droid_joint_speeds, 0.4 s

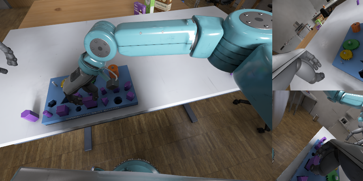R joints 104 -4 -93 90 101 -52 -17, 366 181 80, 0 -1 -100, -28 96 -1, 31, tips 15 24 124, 21 69 125, 4 70 125. L joints 97 101 -71 122 88 -66 18, 435 437 159, 0 0 -100, -99 11 0, 20, tips 15 -29 124, 21 -64 125, 4 -65 126. Torso joints 208. Camera 182 4 428, 55 3 -83, 5 -100 0

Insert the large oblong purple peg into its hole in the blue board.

[-0.03, 0.00, -0.02, 0.00, -0.03, 0.03, 0.00, 0.83, 0.000, 0.000, 0.000, 0.000, 0.000, 0.000, 0.000, 0.000, 0.000, 0.00, 0.00, 0.00, 0.00, 0.00, 0.00, 0.00, 0.79, 0.000, 0.000, 0.000, 0.000, 0.000, 0.000, 0.000, 0.000, 0.000, 0.000]
